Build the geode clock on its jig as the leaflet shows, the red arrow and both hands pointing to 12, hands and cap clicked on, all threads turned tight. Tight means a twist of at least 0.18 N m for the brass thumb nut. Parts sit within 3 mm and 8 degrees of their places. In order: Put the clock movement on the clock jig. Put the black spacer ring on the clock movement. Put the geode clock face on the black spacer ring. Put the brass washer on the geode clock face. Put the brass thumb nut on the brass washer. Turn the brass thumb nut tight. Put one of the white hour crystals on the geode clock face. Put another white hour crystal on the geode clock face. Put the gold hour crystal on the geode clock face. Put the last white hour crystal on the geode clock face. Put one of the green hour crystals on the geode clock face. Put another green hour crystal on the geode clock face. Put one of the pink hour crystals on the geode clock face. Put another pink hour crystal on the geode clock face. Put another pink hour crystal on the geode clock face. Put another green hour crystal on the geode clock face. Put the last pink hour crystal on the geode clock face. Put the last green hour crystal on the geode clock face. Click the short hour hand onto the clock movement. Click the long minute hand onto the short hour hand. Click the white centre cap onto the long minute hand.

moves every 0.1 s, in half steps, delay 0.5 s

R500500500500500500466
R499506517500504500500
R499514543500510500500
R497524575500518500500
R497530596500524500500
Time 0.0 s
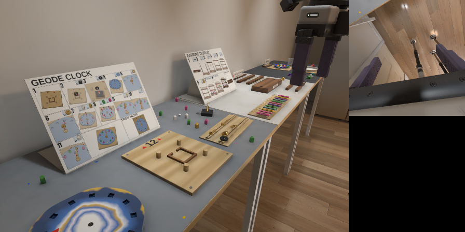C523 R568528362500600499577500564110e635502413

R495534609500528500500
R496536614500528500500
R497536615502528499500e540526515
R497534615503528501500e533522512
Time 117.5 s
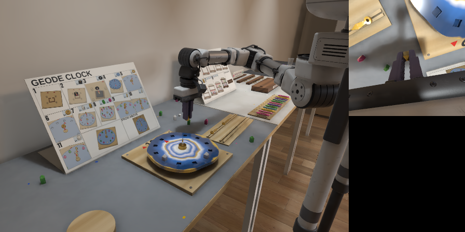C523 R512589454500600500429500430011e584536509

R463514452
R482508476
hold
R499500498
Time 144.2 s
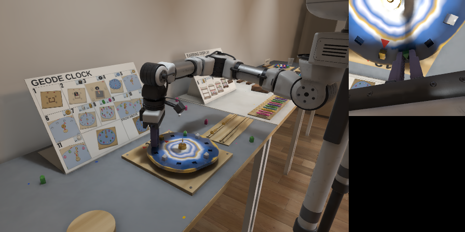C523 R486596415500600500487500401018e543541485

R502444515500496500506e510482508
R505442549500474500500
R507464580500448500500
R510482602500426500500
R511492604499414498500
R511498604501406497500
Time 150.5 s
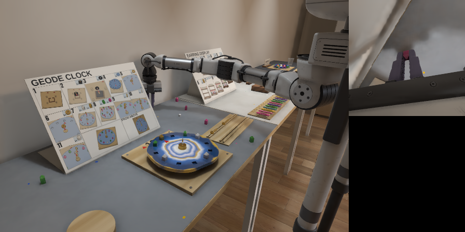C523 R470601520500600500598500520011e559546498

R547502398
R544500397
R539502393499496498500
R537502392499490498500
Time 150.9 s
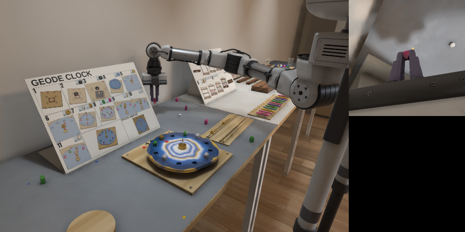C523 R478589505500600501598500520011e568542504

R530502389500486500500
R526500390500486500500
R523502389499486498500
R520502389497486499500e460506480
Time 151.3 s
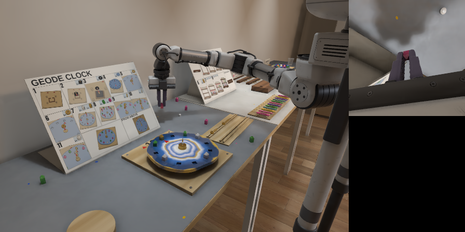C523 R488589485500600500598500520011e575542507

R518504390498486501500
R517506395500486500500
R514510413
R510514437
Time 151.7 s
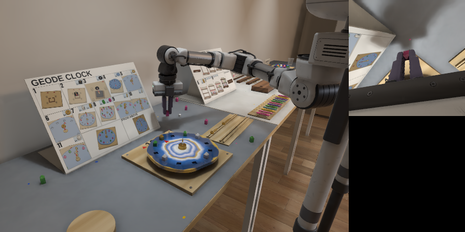C523 R494589463500600501596500528011e573542506

R506512468
hold
R500500500
hold
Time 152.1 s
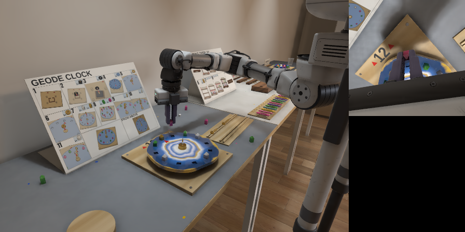C523 R498589441500600501593500537011e565542502

hold
R500502500
R500506500
R500510500
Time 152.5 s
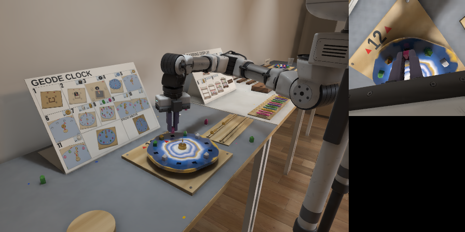C523 R500592433500600500592500538011e560542499

R500512500
R500512500498498501500
R499512498
R500512500500500500500
R500512500
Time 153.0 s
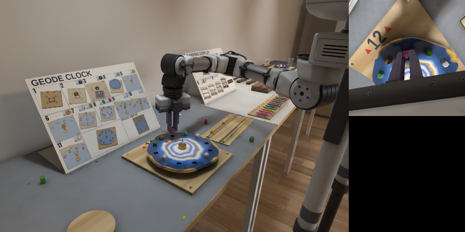C523 R500592433500600500592500538011e560543499

R500512500
R500508500
hold
hold
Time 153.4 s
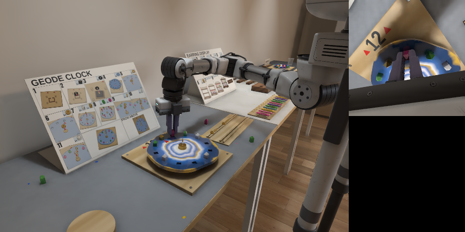C523 R500595433500600500592500539011e561544500

R500502500500500500511
hold
hold
hold
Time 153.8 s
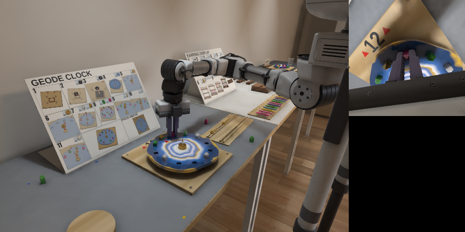C523 R500596433500600500592500538011e561545499

hold
hold
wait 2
R500472504
R501446516500502500506
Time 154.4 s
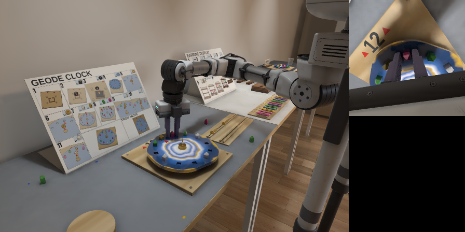C523 R500596433500600500592500538022e561545500

R501442551500508500500
R502460586500518500500
R502480609500528500500
R503492614500532500500e562508532
R503498614500534500500
R503500614500534500500
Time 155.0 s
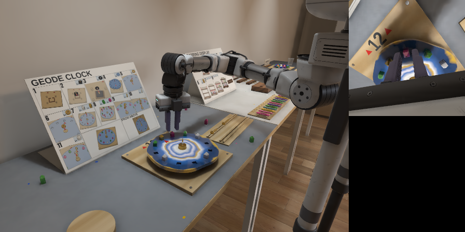C523 R500590435500600500593500538022e561542500

R503500614500534500500
R503500614500534500500
R503500614500536500500
R503500614502536499500
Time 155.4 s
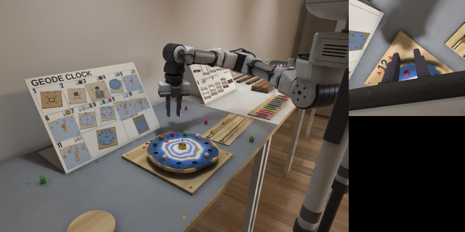C523 R500586459500600500599500517028e576541507

R503500614502534499500
R501500612500534500500
R503500614501534502500
R503500614501534502500
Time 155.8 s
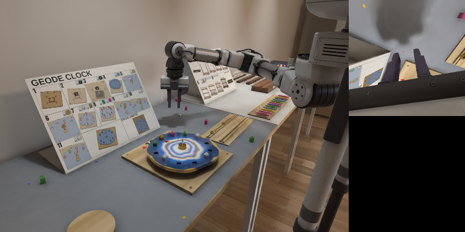C523 R500586479500600499600500495028e584542510

R503498614500534500500
R501498612500534500500
R501500612502534499500
R501504612503534501500
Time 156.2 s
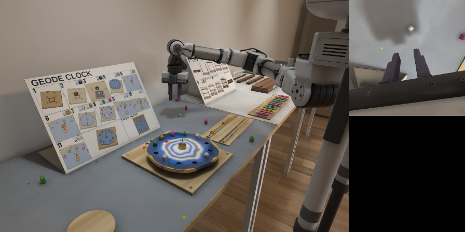C523 R501586505500600499595500468028e590541512

R501508612501534502500
R503516611501534502500
R500528606500526500500
R498540595502516499500
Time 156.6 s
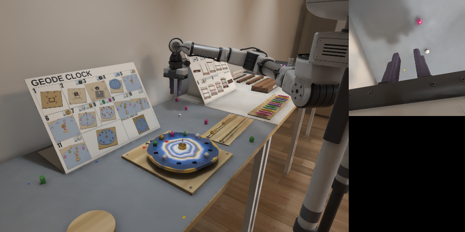C523 R501586525500600499586499449028e590540512

R497548568
R500548538
R500532514
hold
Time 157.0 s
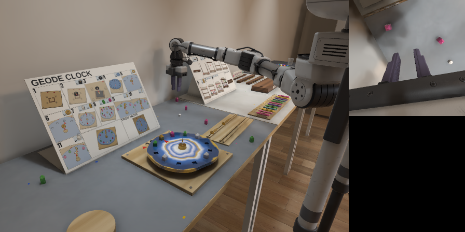C523 R502588548500600499572500430028e585540510

hold
hold
hold
R503512501516496483500
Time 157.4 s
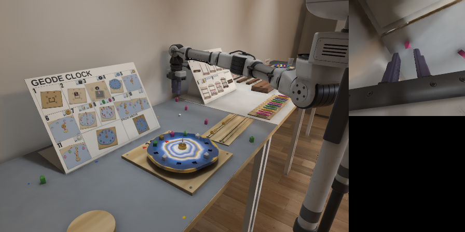C523 R502597560500600499568499427028e575544507

R508522502532492468500
R506532499530492469500
R504534500517496482500
R502528499507498493500
R500516500503498498472
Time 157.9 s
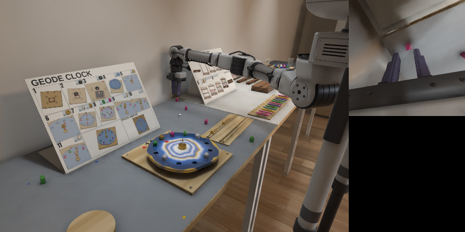C523 R502598561501600501569500427028e574544507

hold
hold
hold
hold
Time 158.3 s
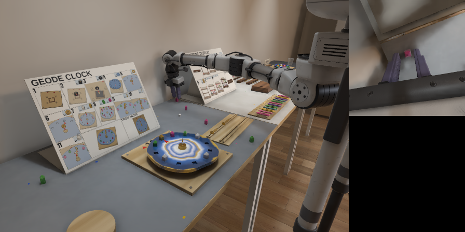C523 R504604561518597518572500430028e572545506

hold
hold
hold
R501470494
